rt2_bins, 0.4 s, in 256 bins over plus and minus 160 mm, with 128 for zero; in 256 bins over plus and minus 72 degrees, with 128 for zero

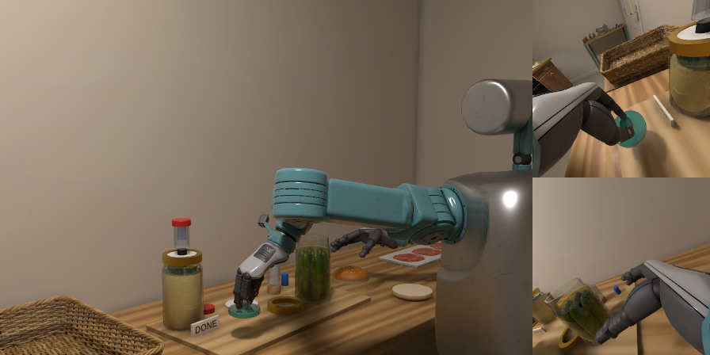R 509 194 123, -23 91 -34, 97 25 0, 96, tips 15 -12 123, 21 106 124, 4 106 125. L 271 562 96, 25 19 -95, 60 -80 0, 10, tips 15 -28 124, 15 -62 126, 6 -44 64. Base. Camera -959 930 529, 94 -32 -13, -32 -95 -1

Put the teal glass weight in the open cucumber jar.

0 128 128 128 128 128 128 0 128 128 128 128 128 128 128 128 128 160 88 165 129 128 110 255 129 122 126 129 133 126 128 128 128 128 128 128
